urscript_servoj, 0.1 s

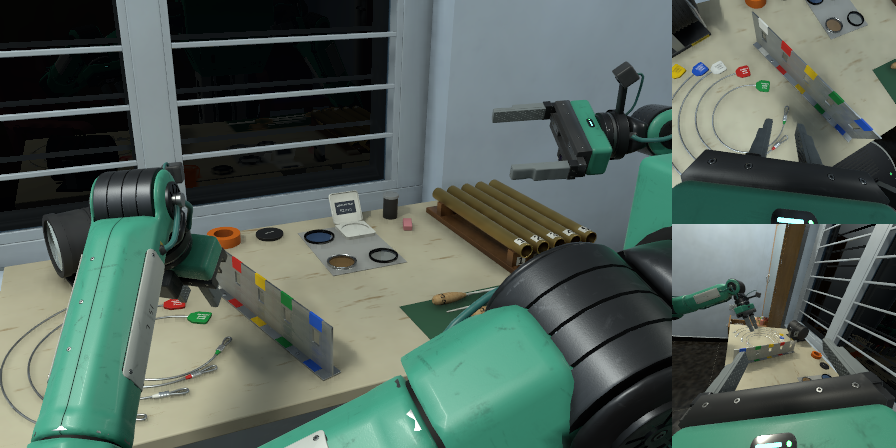R joints 36 19 -20 127 -110 61 -33, 527 -13 277, 36 93 -7, 86 -30 41, 110. L joints 18 59 3 113 -104 87 -13, 557 429 111, 46 -32 -83, -58 -81 -1, 34. Torso joints 569. Camera -188 532 528, 85 -34 -40, -37 -93 0
servoj([0.6324, 0.3393, -0.3508, 2.2145, -1.9162, 1.0633, -0.5808]) # right
rq_move(0) # right
servoj([0.3149, 1.0378, 0.0494, 1.9736, -1.8066, 1.5210, -0.2184]) # left
rq_move(177) # left
set_torso([0.569])

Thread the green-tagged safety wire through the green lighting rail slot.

servoj([0.6316, 0.3402, -0.3501, 2.2148, -1.9144, 1.0630, -0.5820]) # right
servoj([0.3532, 1.0094, -0.0633, 1.9296, -1.8495, 1.5301, -0.2690]) # left
